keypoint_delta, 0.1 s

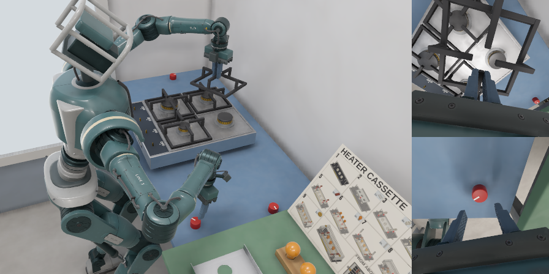R 19 984 835, -17 98 -13, 62 1 -78, 54. L 88 771 1386, 0 100 -1, 82 0 -57, 10. Base. Camera 1066, 3 62 78, 100 -6 0

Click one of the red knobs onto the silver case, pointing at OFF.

R500499500499501500499501500 L515519456490500504512500499
